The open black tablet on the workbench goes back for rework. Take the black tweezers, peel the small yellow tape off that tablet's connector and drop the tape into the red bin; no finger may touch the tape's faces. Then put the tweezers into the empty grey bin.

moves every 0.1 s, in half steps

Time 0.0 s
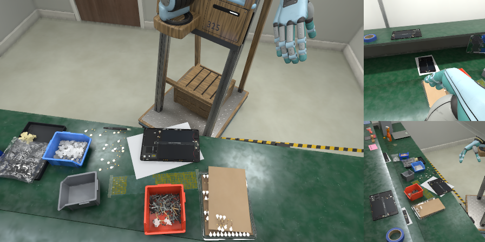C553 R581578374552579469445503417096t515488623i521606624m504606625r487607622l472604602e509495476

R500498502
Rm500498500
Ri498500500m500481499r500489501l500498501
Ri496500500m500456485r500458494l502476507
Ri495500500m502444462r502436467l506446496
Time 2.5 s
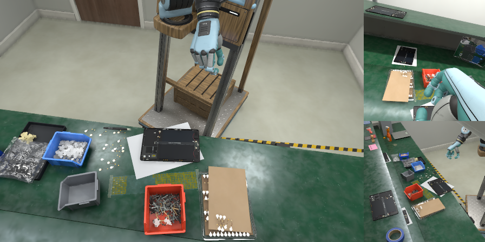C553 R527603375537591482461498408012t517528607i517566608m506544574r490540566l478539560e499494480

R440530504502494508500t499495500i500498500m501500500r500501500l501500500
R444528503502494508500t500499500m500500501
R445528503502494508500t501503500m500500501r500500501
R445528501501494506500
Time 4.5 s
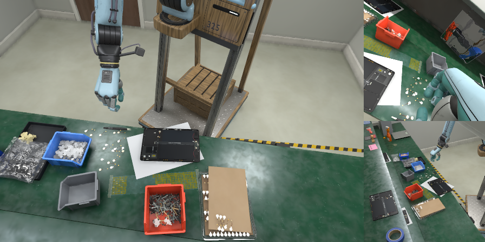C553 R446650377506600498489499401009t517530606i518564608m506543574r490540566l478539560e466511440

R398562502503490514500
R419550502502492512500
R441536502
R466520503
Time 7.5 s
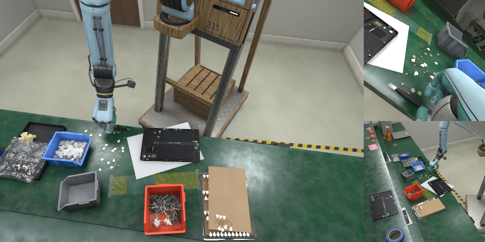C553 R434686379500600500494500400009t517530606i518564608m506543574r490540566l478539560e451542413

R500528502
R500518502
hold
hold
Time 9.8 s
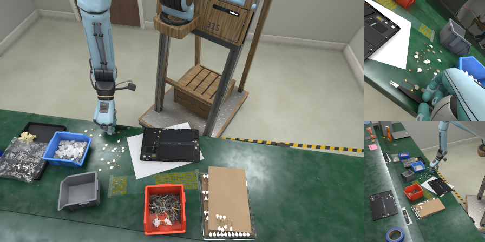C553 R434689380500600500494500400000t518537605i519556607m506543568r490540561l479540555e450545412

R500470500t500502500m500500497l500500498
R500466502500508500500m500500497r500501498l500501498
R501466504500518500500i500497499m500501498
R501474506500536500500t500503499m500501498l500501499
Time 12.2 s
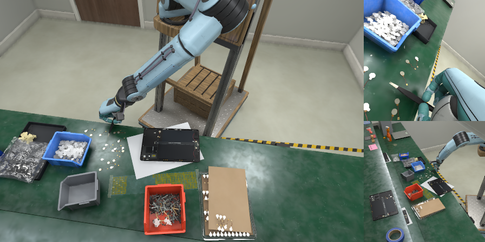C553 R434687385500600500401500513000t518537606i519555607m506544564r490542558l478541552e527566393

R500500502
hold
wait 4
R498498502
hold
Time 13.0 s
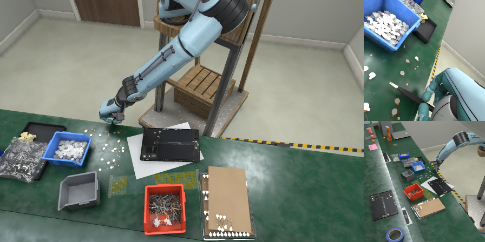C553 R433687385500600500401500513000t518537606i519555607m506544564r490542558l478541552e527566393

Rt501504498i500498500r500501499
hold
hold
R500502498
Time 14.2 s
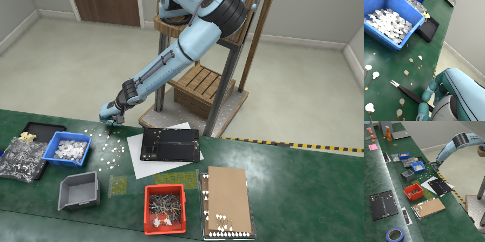C553 R433689384500600500401500513000t518537606i519556608m506544564r490542557l478541552e527569392

hold
Rt500502499i500498499
Rt499500500i499500500
Rt500499500i500501500
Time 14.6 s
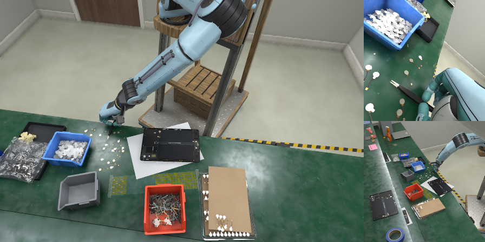C553 R433689384500600500401500513000t518537606i519556608m506544564r490542557l478541552e527569392

Ri500501500
Rt500498500i500502500
Rt500498500
Rt500494501i499505500m500500501r500500501
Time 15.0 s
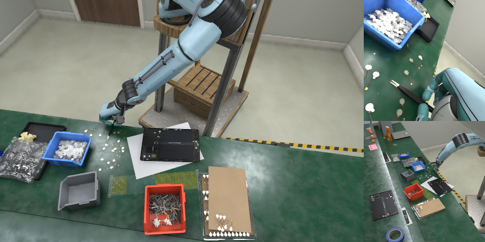C553 R433689384500600500401500513001t518535606i519558608m506544564r490542557l478541552e527569392

Rt500493501i499507500m500499505r500500502l500500502
Rt500495501m500500506r501497504l500500503
Rt500498500m500500506r500498506l500499504
Rm500500505r500500504l500500503
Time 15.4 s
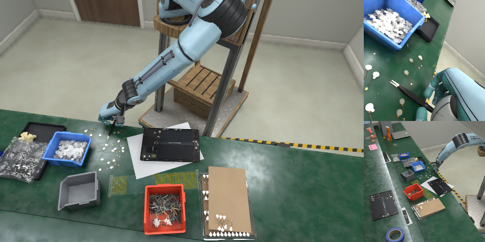C553 R433689384500600500401500513010t518529607i518564608m506544571r490540562l478540556e527569392

Rr500500504l501498503
R500492502m500500503l501499503
R500478502r500500502
R501462504r500500501
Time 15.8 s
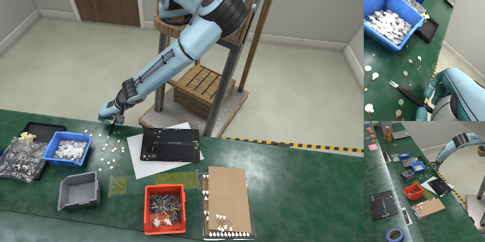C553 R433688384500600500401500513010t518529607i518565608m506544574r490540565l479539559e527568393

R500446510
R500440512
R500446512
R502460510
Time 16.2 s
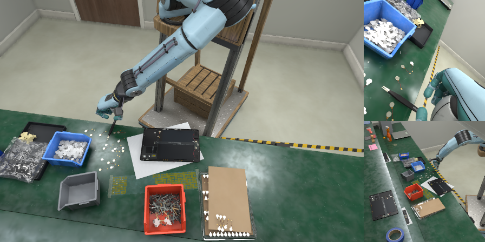C553 R433679386500600500401500513010t518529607i518565608m506544574r490540566l479539559e529563396

hold
hold
hold
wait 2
Rt500499501i500501502
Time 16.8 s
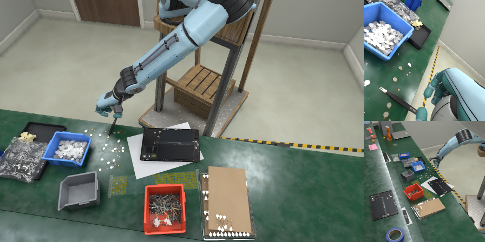C553 R433677386500600500401500513010t518529607i518565608m506544574r490540566l479539559e530561397

Rt500493509i498509511
Rt501479517i497525517
Rt499467515i498533513
Rt498468508i500527505
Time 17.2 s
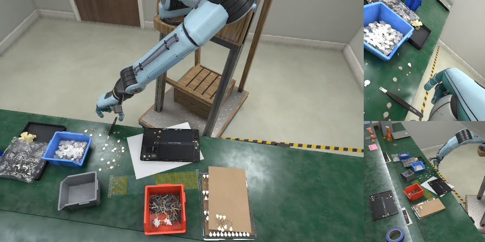C553 R433677386500600500401500513050t518504624i515594625m506544574r490540566l479539559e530561397

Rt498478501
Rt498490499i500508499
Rt499496499
hold
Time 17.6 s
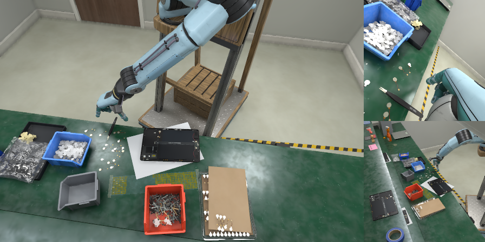C553 R433677386500600500401500513071t516488623i515605624m506544574r490540566l479539559e530561397

R501498504497502496500t499504501i500493502
R497498507494504489500t500508501i500490501
R494500511490508482500t500511501i500489501
R491504516484512471500t500512500i500492499
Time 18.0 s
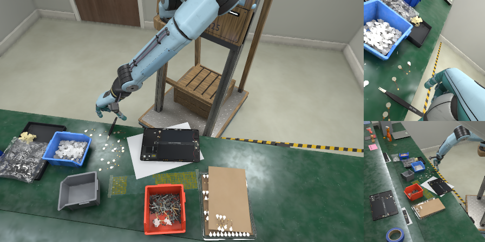C553 R433678387506600497401506516057t515496624i515593626m506544574r490540566l479539559e524556397

R491504518480514463500i500493499
R490502518478516462500t500505499i500491500
R489500517478516462500t500502498i500490500
R489500517478514464500t500505500i500489500
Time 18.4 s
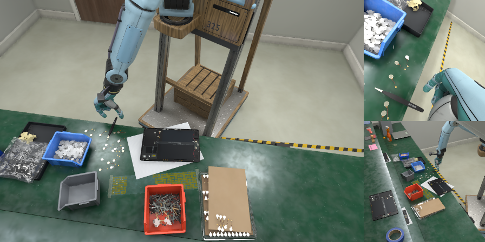C553 R433679389526595484407529522043t515504624i515582625m506544574r490540566l479539559e491538403

R489500517478514464500t500508500i500489500
R491500516478514464500t500511500i500489500
R491500516478514464500t500511500i500489500
R490502518475516460500t500510500i500489500
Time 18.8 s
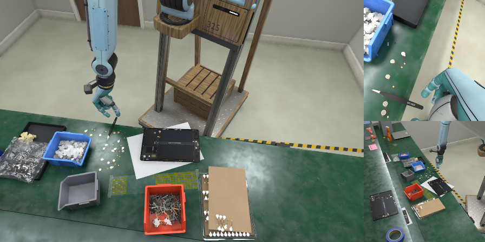C553 R432680391542586471416549525025t515516624i515569625m506544574r490540566l479539559e460531417

R490504518475516458500t500510500i500495500
R488506521472518455500t500510500i500495500
R488508523472520451500t500511500
R489510527468522445500t500503499i501494499e337560650
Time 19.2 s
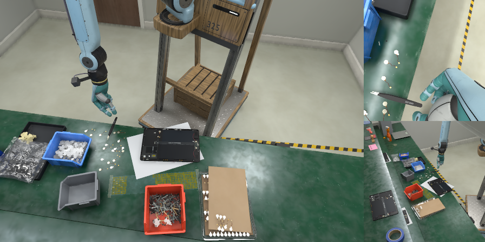C553 R431680394557568454434571524010t515528625i515562626m507544574r490540566l479539559e431534438

R489512527466522442500t500500499i500499500e354574644
R491514526463524440500t500501500e371588637
R490520520463524440500t500503500e386602621
R495528515466524442500t500503501e399614606
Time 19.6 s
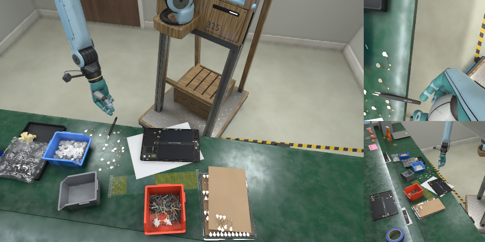C553 R429682397567537436463592514008t515529624i515562626m506544574r490540566l479539559e410546460

R499538504468522445500t500503500i500496499
R506542491472518453500t501513496i502486495m500500497r500500498l500500498
R516536476481514465500t500502500i500501500m500499500r500500501l500500501
R524524467488508480500m500500501r500500501
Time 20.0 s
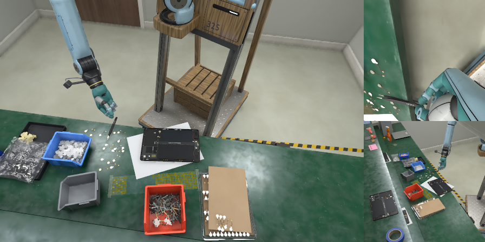C553 R430687394566511426487599503000t516536623i516556624m507543573r490540565l479539559e398565471

R529514463l500500501
R526506468497502496500
R518502478
hold
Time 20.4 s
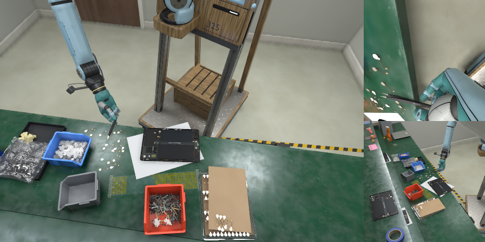C553 R433688390566508425490599501005t515532624i516562625m507544575r490540566l478539559e396571470

hold
hold
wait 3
R504498499
R506498499
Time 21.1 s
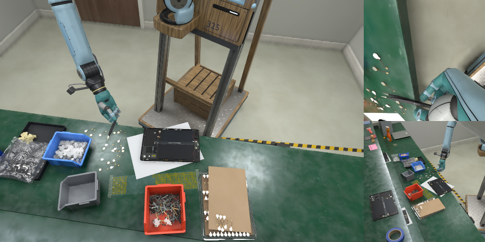C553 R434689389566508425490599501005t515532624i516562625m507544575r490540566l478539559e396571470

hold
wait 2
Rt500501500
Rt500505500i500496500
hold
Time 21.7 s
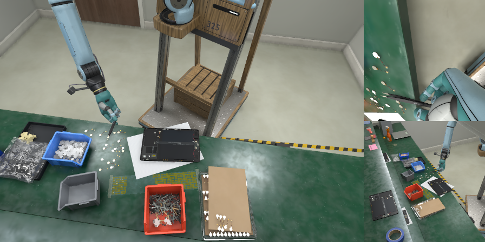C553 R434689389566508425490599501004t515533624i515561625m507544575r490540566l478539559e396571470

Rt500505500i501495500
Rt500505500i501495500
Rt500504500i501495500
Rt499505500i500495500
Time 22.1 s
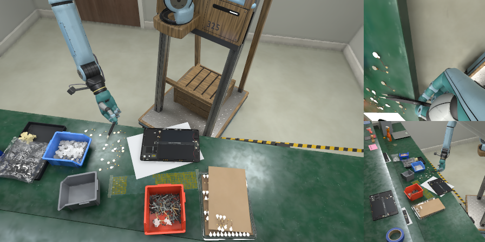C553 R434689389566508425490599501000t515539625i516556626m507544575r490540566l478539559e396571470

Rt500501499i500498499m500500499
Rr500500499
Rm500500498l501500499
Ri500499500r500500498
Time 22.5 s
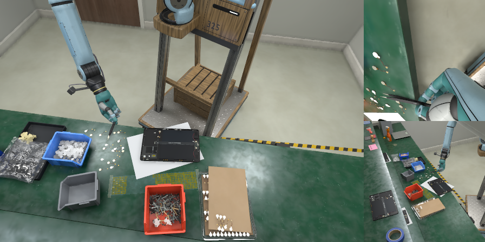C553 R434689389566508425490599501000t515539624i516555625m507544574r490540566l479539559e396571470

hold
Rt500502500
hold
hold
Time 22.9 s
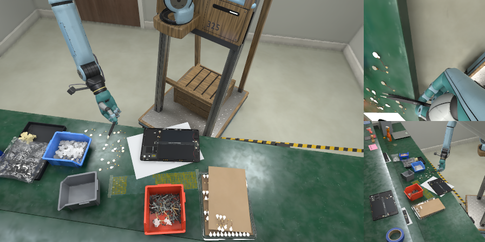C553 R434689389566508425490599501000t515539624i516555626m507544573r490540564l479539558e396571470

hold
R503484504504498499500t500502499i500498499
R503468504510494500500t500503499m500500499l500500499
R504454499522488499500t500504499i501496499m500500498r500501499
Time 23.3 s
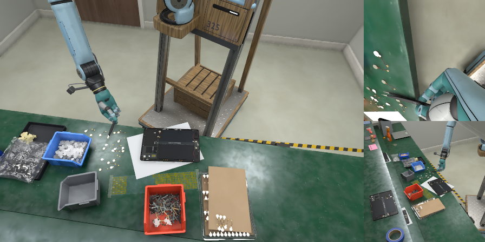C553 R434687389566509426490599503000t515539624i516555626m507544573r490540564l479539558e398568468

R504446491535480499500r500501498
R506436480547472501500l500500499
R508430472554464503500
R512426467557460509500
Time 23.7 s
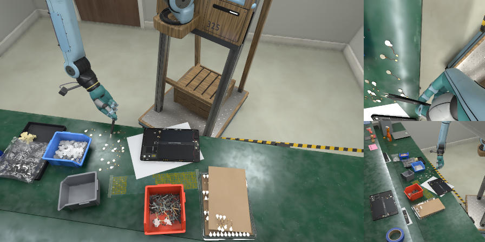C553 R435679388575523439489597523000t515539624i517555626m507544571r490541563l479539557e415549444

R515428464556456513500
R517430464554454515500
R519432463553450518500
R521436463551448520500
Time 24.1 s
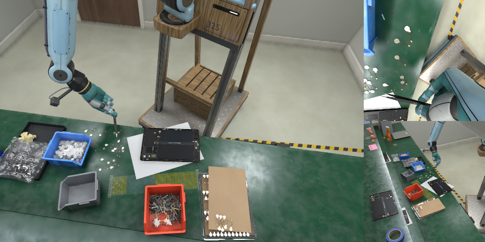C553 R438669383585543468474585546000t515539625i517555626m507544571r490541563l479539557e438540424

R525440460550448522500
R526446460546448525500
R528450459543446528500
R530456459539444531500
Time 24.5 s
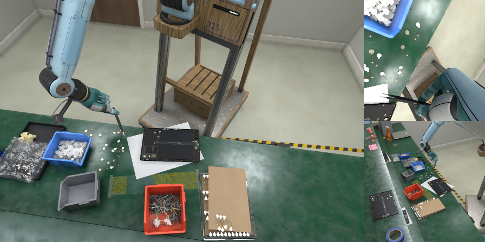C553 R442661378582557506450567555000t515539625i517555626m507544571r490541563l479539557e456540411

R535460460535444534500
R539466459532442534500
R539472461528442535500
R541476461524442536500
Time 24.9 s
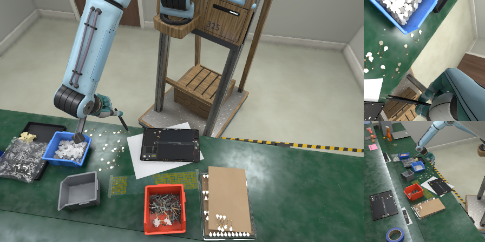C553 R446656373563566541423546545000t515539625i517555626m507544571r490541563l479539557e473543403

R541478461520442537500
R543482463518440537500
R546484464515438536500
R548486466511436532500
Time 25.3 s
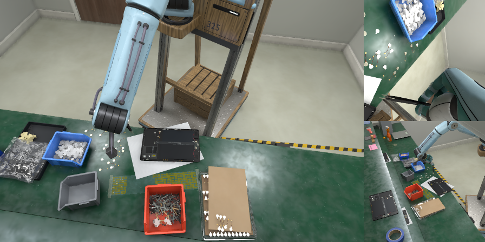C553 R452653368532570564405525521000t515539624i517555626m507544571r490541563l479539557e491546398

R547486468508436531500
R547488472504434530500
R549492472501432526500
R550494473499432523500
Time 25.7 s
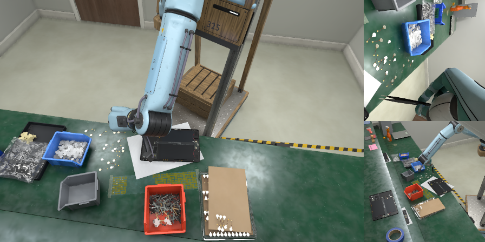C553 R458651363495570572401508486000t515539624i517555626m507544571r490541563l479539557e508546399

R550494475498430521500
R550494477495430517500
R549496480495430515500e582476540
R547498482495428513500e576474544
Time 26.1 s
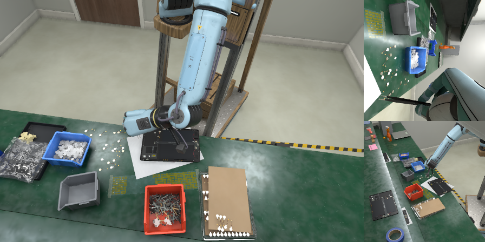C553 R464651358462568562414498449000t515539624i517555626m507544571r490541563l479539557e523542404

R546498484494428511500
R544498487495428507500
R544498487497428505500
R543498489496428503500
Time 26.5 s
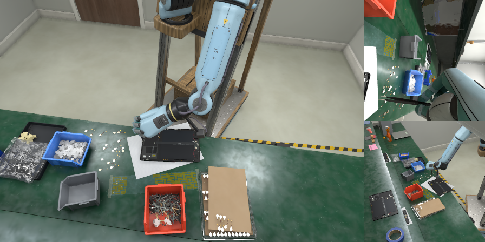C553 R470651354437567540441492420000t515539624i517555626m507544571r490541563l479539557e534539411

R543498491498428502500
R542500494500428502500e552488544
R538504494500430500500
R532520496500438500500
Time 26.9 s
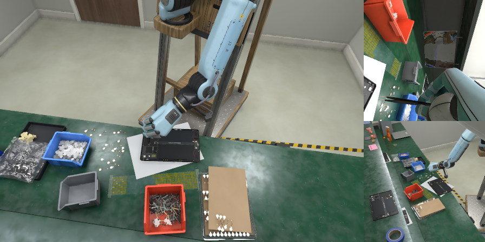C553 R476651351426566512476491403000t515539624i517555626m507544571r490541563l479539557e543537418

R528536496500448498500
R520546498500464498500
R512546500
R506530501
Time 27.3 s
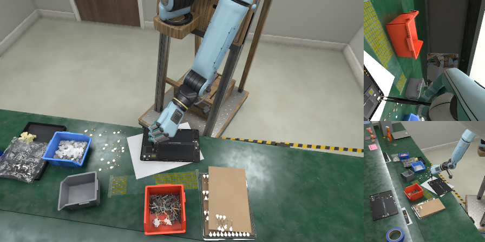C553 R479657350426567495499491400000t515539624i517555626m507544571r490541563l479539557e542538416

R502516502
hold
hold
hold
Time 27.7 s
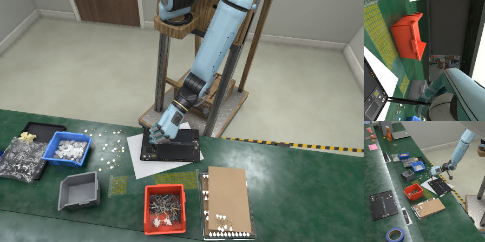C553 R479659350426567494500491400000t515539624i517555626m507544571r490541563l479539557e541540414

hold
hold
R498498502
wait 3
Rt502505498i501495498m500500499
Rt502506498i501494498m500500498r500500498l500501499
Rm500500497l500501498
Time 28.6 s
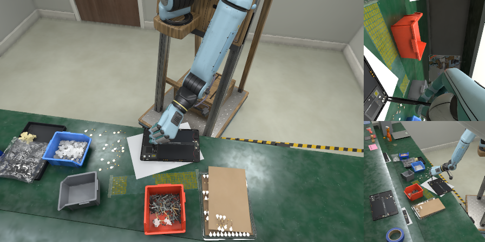C553 R479659350426567494500491400000t516540624i517554626m507544570r490541562l479540557e541540414

Rm500500497r499500497
Rr499501498l500500498
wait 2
Rt501510497i501491496m500500498r500501499l501501499
Ri501490496m500500497r500501498l501501498
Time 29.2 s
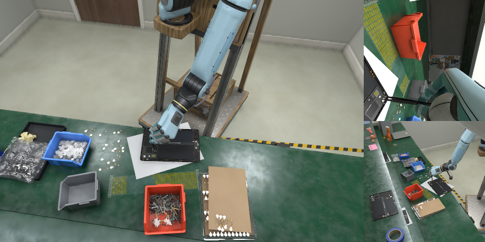C553 R479659350426567494500491400000t516540624i517554625m507544567r490542559l478541554e541540414

Rr500501497
Rt502510497m500501498l500501498
hold
Rm500501499
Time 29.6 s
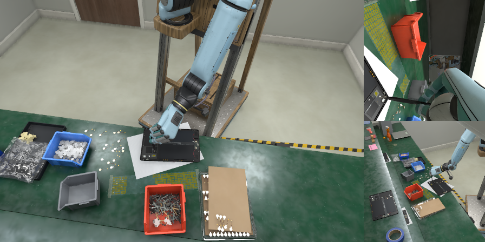C553 R479659350426567494500491400000t516541624i516554625m507545564r490543557l478542551e541540414

hold
hold
Rt501508497i501491497m500500499
Rt501507498i501492498
Ri501493498
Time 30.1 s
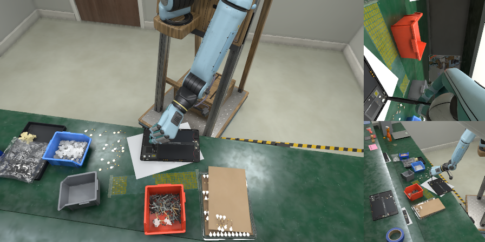C553 R479659350426567494500491400000t515540624i516554626m507545563r490543556l478542551e541540414

Rt501506498m500499501l500499500
Rr500500501l500499501
Ri501494498m500499502
Rl501500501
Rl501500501
Rt501506498m500500501r500499501
hold
Ri501495498m500500501
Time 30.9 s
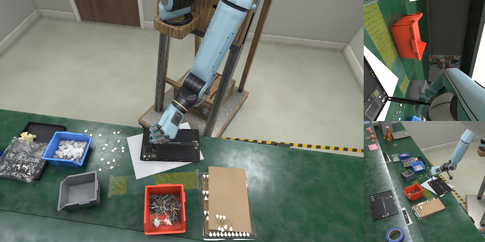C553 R479659350426567494500491400000t515540624i516554626m507544565r490542558l478541553e541540414

Rt501505499i501496499m500500502r500500501l500499501
R498500502t501504499i501497499r500500502l500499502
R500504500498498500500t500503499i500497499m500500503
R500506500r500499502l501500502e507512494
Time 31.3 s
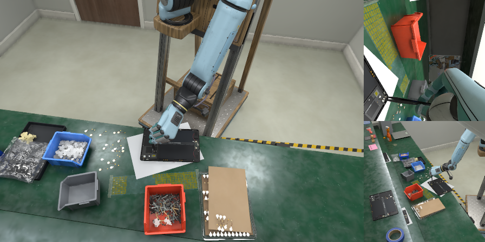C553 R479660350426567493500491400000t515540625i517555626m507544567r490542560l478540554e541540414

R500508500496496503500i500497499m500500503r500499502
R500508500r500499502l501500502
R500508500t500503499i500498499r500500502
R500506502498498500500m500500501l500499501
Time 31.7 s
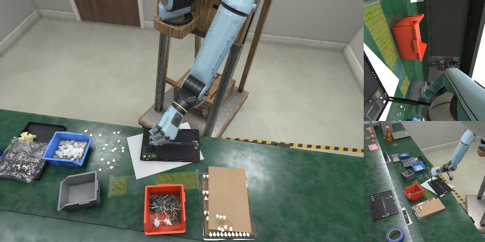C553 R479661350425566491502489401000t515539624i516555626m507544570r490541562l479540557e542542413

Rm500499501r500500501
Rt501502500l500500501
Rm500500501
Rr500500501
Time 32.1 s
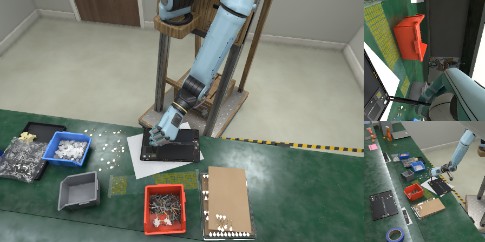C553 R479662350425566491503489401000t515539625i516555626m507543571r490541563l479540557e542543412

hold
hold
Rt501505498i501495498r500500499
Rt501506498i501494498m500500498r500500498l500500498
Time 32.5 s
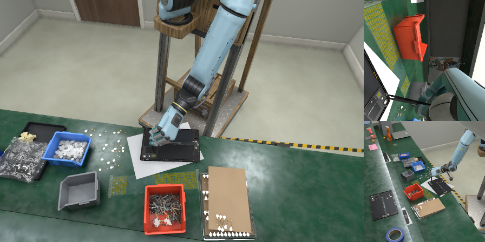C553 R479662350425566491503489401000t515540625i516555625m507544572r490541564l479540558e542543412

Rm500500497r500500497
Rl500500498
Rm500500498r500501498l501500498
Rt500505498m500500498
hold
